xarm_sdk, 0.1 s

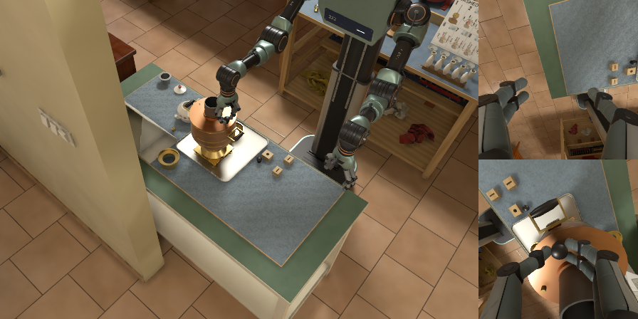R 660 -194 310, 0 0 -100, 91 -42 0, 19, tips 0 -18 145, 12 18 146, -12 17 146. L 660 333 381, 1 1 -100, -27 -96 -1, 92, tips 0 55 145, 12 -55 146, -12 -54 147. Base. Camera 1618 608 1664, -48 -37 -80, -64 77 4
right.set_servo_cartesian([660.3, -194.3, 309.9, -179.9, 0.3, 65.4])
right.set_gripper_position(127)
right.move_thumb(0.0, -18.3, 145.2)
right.move_index(11.5, 17.9, 146.4)
right.move_middle(-11.5, 17.3, 146.2)
left.set_servo_cartesian([660.2, 333.0, 381.0, -179.6, -0.3, -15.6])
left.set_gripper_position(623)
left.move_thumb(0.0, 55.1, 145.3)
left.move_index(11.5, -54.7, 146.1)
left.move_middle(-11.5, -54.2, 146.6)
base.move(0.0, 0.0, 0.0)

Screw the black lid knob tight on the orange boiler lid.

right.set_servo_cartesian([660.1, -194.0, 309.7, -180.0, -0.1, 54.4])
right.set_gripper_position(148)
right.move_thumb(0.0, -20.3, 145.2)
right.move_index(11.5, 19.9, 146.3)
right.move_middle(-11.5, 19.3, 146.2)
left.set_servo_cartesian([660.6, 332.7, 380.9, -179.5, -0.3, -15.6])
left.set_gripper_position(621)
left.move_thumb(0.0, 55.6, 145.3)
left.move_index(11.5, -54.9, 146.3)
left.move_middle(-11.5, -54.7, 146.6)
base.move(0.2, -0.2, 0.0)
